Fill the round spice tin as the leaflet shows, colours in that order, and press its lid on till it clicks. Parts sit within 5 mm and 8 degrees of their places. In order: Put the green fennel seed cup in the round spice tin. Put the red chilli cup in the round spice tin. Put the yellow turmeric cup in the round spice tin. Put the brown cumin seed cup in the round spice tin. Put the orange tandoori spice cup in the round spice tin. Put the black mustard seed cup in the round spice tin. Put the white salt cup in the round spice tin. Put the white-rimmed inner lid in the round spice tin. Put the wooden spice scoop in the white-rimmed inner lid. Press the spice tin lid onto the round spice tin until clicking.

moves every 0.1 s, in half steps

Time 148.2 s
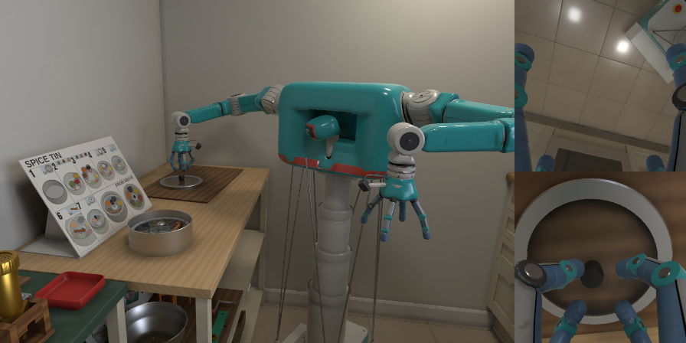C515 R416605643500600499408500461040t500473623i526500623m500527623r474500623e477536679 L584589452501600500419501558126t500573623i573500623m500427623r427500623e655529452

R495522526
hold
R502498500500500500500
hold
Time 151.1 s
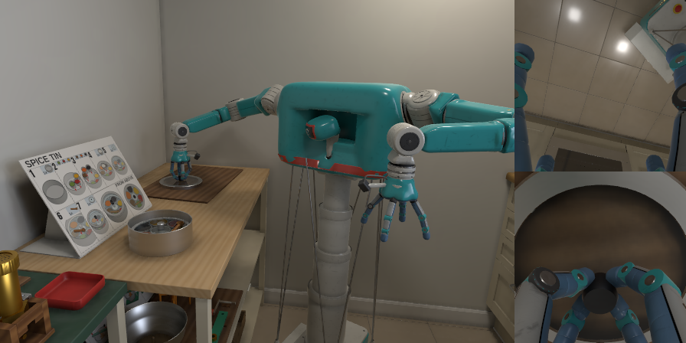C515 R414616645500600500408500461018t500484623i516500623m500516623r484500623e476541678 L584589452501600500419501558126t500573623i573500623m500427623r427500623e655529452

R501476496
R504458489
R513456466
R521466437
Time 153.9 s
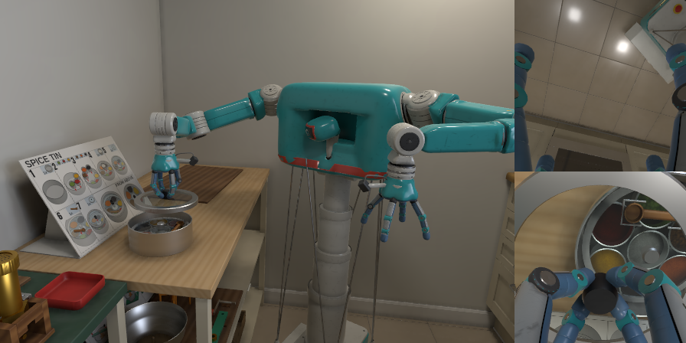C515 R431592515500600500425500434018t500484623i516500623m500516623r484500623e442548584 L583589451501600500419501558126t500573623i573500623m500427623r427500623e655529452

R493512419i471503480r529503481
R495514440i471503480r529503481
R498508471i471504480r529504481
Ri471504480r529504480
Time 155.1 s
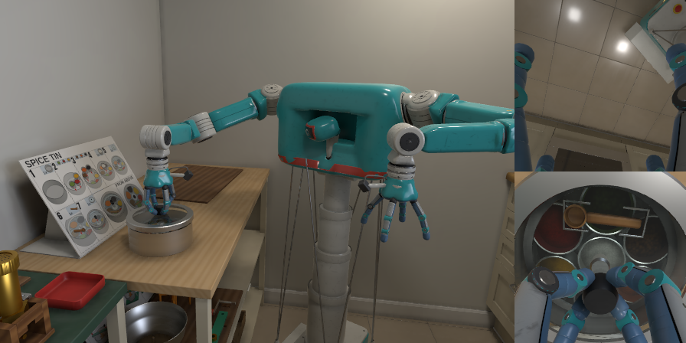C515 R430600499501600501427501432018t500484622i516500623m500516623r484500623e449548569 L583589451501600500419501558126t500573623i573500623m500427623r427500623e655529452

R500516502i471504481r529504481
R502514502i471504481r529504481
R502514502i471504481r529504481
R502514500i471504481r529504481
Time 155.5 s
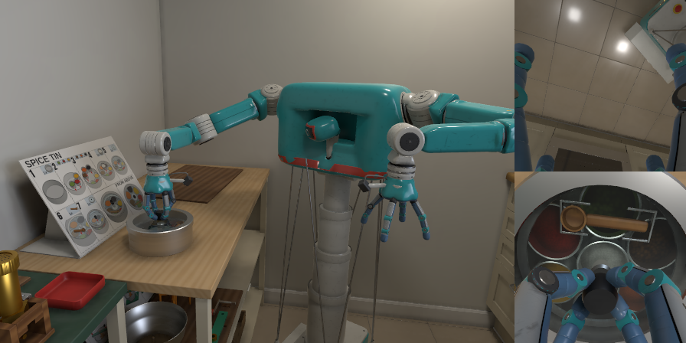C515 R430603499501600501427501432018t500484622i516500623m500516622r484500623e450550569 L584589452501600500419501558126t500573623i573500623m500427623r427500623e655529452

R502520500i471504481r529504481
R502526500i471504481m500471480r529504481
Rt500522487i470500479r529500480
hold
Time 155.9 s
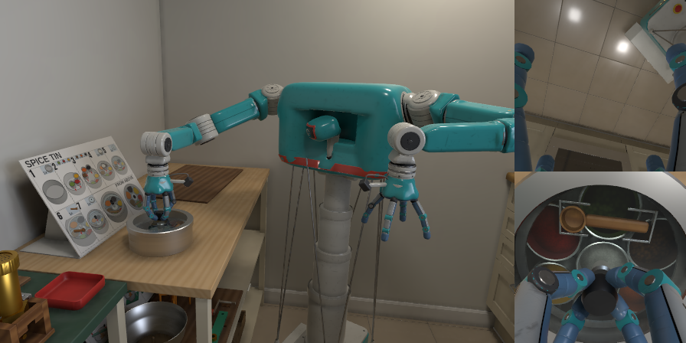C515 R430604499501600500427501432018t500484622i515500623m500516622r484500622e450550568 L584589452501600500419501558126t500573623i573500623m500427623r427500623e655529452

R500514500
R500506500
R502496500
R502490500
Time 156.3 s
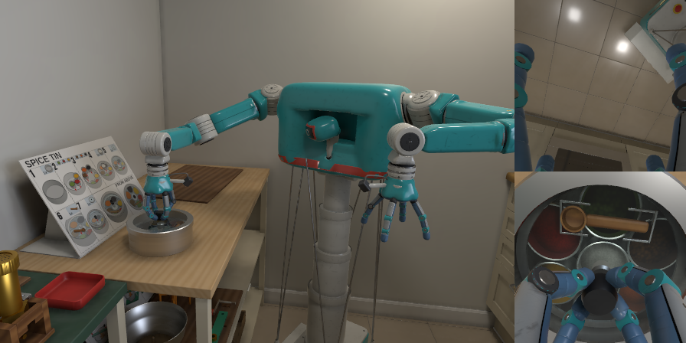C515 R430604499501600501427502432018t500484623i515500623m500516622r484500622e450550568 L584589452501600500419501558126t500573623i573500623m500427623r427500623e655530452

R502488500
hold
hold
R502490500t500512494i483500491m500484491r516500491
Rt500500499i499500500m500499500r501500500
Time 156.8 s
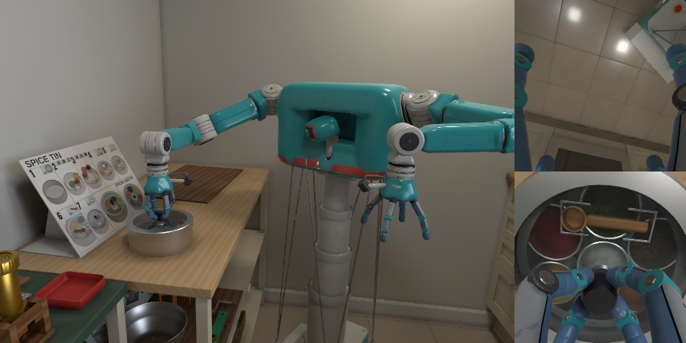C515 R430603499502600501427502432019t500484623i516500623m500516623r483500623e450550569 L583589451501600500419501558126t500573623i573500623m500427623r427500623e655529452

Rt500499500i501500500m500501500r499500500
Rt500498500i502500500m500502500r498500500
Rt500497499i503500499m500503499r497500499
Rt500495499i506500499m500505499r496500499
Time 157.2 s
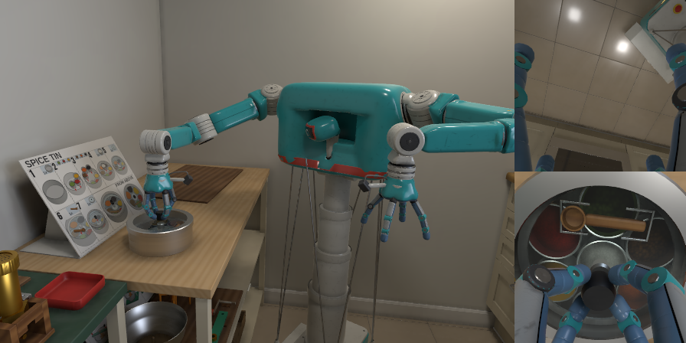C515 R430602499501600501427501432026t500480623i519500623m500519623r479500623e450549569 L584589451501600500419501558126t500573623i573500623m500427623r427500623e655529452

Rt500495499m500505500r496500499
Rt500497500i504500500r497500500
R500484502t500493501i509500501m500509501r492500501
R500458502t500485501i516500501m500516501r484500501
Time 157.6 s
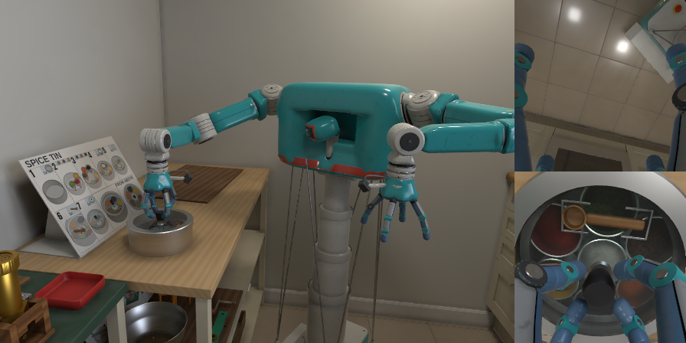C515 R430600499501600501427502432039t500473623i526500623m500526623r474500623e450549569 L583589451501600500419501558126t500573623i573500623m500427623r427500623e655529452

R507432505t500483500i517500500m500517500r483500500
R518412514t500488500m500513500e480466520
R533410527498500502500
R553426543i503500500r497500500e470480547
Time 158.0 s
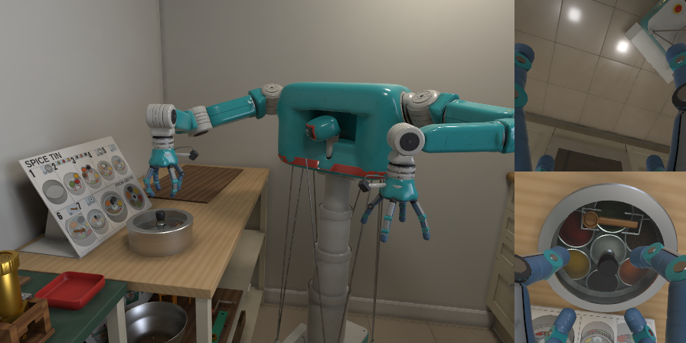C515 R435583503500600499427500432068t500459623i541500623m500541623r459500623e445543573 L583589451501600500419501558126t500573623i573500623m500427623r427500623e655529452

R569446554e469474555
R578460560500500500500e468460557
R574470557e476462550
R562478547e483464537
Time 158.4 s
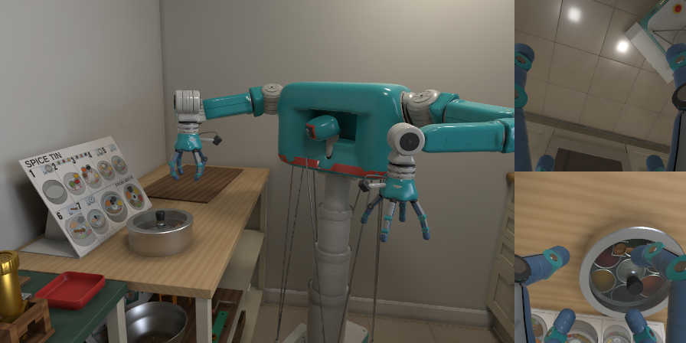C515 R450575514500600499427499432069t500459623i541500623m500541623r459500623e439536585 L584589452501600500419501558126t500573623i573500623m500427623r427500623e655529452

R541484530e490472520
R518492514e497488507
Re500498500
hold
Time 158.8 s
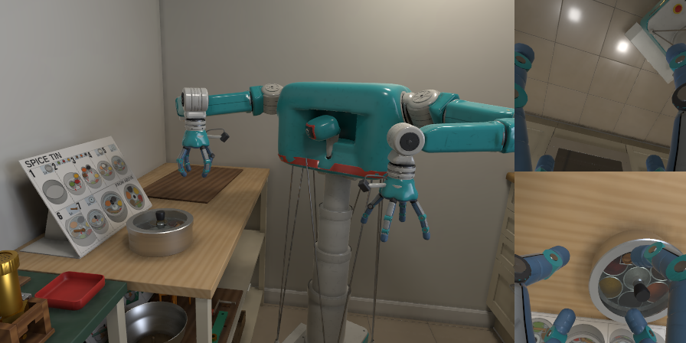C515 R454574517500600499427499432069t500459623i541500623m500541623r459500623e438532588 L583589451501600500419501558126t500573623i573500623m500427623r427500623e655529452

hold
R502498502
hold
hold
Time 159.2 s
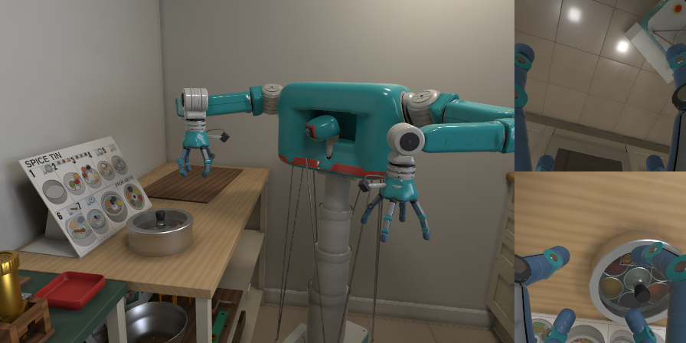C515 R454574517500600499427500432069t500459623i541500623m500541623r459500623e438533588 L583589452501600500419501558126t500573623i573500623m500427623r427500623e655529452

hold
hold
hold
hold
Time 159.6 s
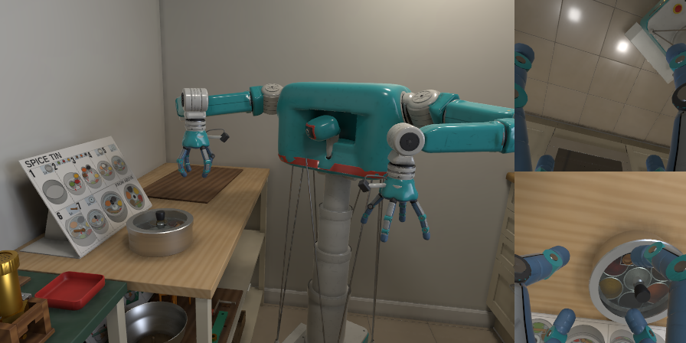C515 R454574517500600499427500432069t500459623i541500623m500541623r459500623e438533588 L584589451501600500419501558126t500573623i573500623m500427623r427500623e655529452

done
